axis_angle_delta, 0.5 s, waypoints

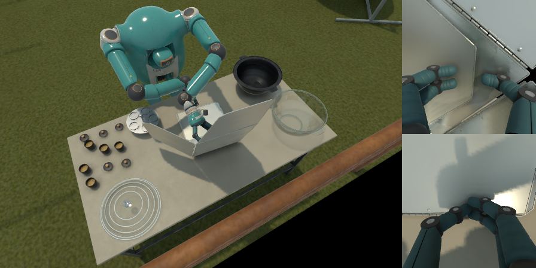R 342 94 20, 17 7 -98, -3 -100 -7, 0, tips 0 -5 142, 12 6 144, -12 4 142. L 731 25 277, 92 12 -38, 30 -83 46, 36, tips 0 27 129, 12 -26 131, -12 -26 131. Base. Camera 1191 -214 1185, -48 21 -85, 41 91 0

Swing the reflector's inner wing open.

right position: -0.1 -0.3 -0.9; rotation: -0.97 0.24 -0.03 0.5; thumb: 0.0 -0.2 0.1; index: 0.0 -0.1 -0.1; middle: 0.0 0.4 0.3
left position: 0.9 1.1 -1.3; rotation: -0.51 0.69 -0.51 0.2; gripper: 3.5; thumb: 0.0 0.0 0.0; index: 0.0 0.0 0.0; middle: 0.0 0.0 -0.1
base: 0.0 0.0 0.0
